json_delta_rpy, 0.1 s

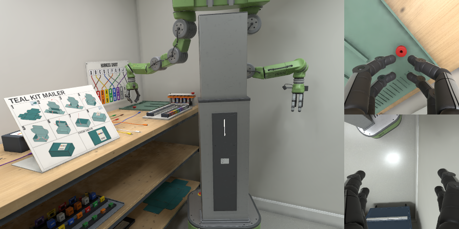R 40 -478 37, 0 0 -100, 89 -46 0, 126, tips 18 -74 147, 18 74 147, -18 74 147, -18 -74 147. L 407 626 65, 0 0 -100, -37 93 0, 20, tips 18 18 147, 18 -18 147, -18 -18 146, -18 18 147. Base. Camera -1508 200 370, 97 6 -22, 5 -100 -5

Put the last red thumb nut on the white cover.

{"left": {"position": {"x": -1.0, "y": -0.6, "z": -1.3}, "rotation": {"roll": 0.0, "pitch": 0.0, "yaw": 1.5}}}
